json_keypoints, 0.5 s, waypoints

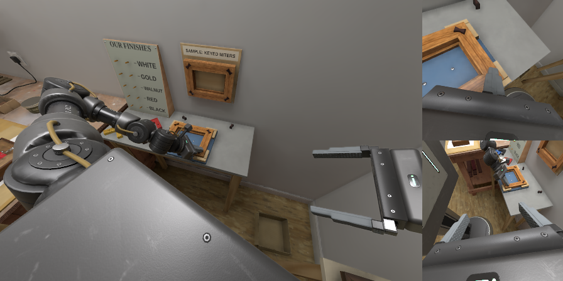R 324 -76 343, -8 79 -61, 97 20 14, 110. L 403 299 56, 61 -32 -72, -47 -88 0, 0. Camera 109 40 611, 52 35 -78, 55 -83 0
{"right": {"points": [332.9, -170.9, 416.5, 260.6, -89.7, 334.0, 386.5, -63.1, 352.2]}, "left": {"points": [329.4, 337.5, 142.6, 398.4, 290.1, 56.0, 407.7, 307.8, 56.0]}}

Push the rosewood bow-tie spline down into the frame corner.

{"right": {"points": [335.9, -169.9, 416.1, 263.5, -88.8, 333.6, 389.5, -62.2, 351.7]}, "left": {"points": [339.6, 335.9, 152.0, 398.0, 276.2, 62.2, 421.9, 321.3, 62.2]}}
